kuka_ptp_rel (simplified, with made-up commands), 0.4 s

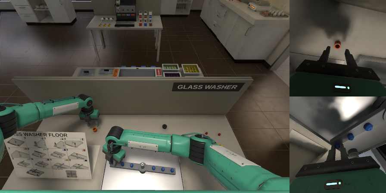R joints 40 -1 -85 81 -122 79 -70, 343 173 96, -29 18 -94, -52 -85 0, 16. L joints 62 40 -100 66 86 -65 28, 592 352 68, -18 0 -98, 0 -100 0, 50. Torso joints 917. Base. Head 0 48. Camera 135 3 866, 67 0 -75, 0 -100 0

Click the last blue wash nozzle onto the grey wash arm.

R: PTP_REL {A1 0.07, A2 -0.18, A3 0.00, A4 -0.12, A5 0.04, A6 0.05, A7 0.06}
R: GRIP(0.5)
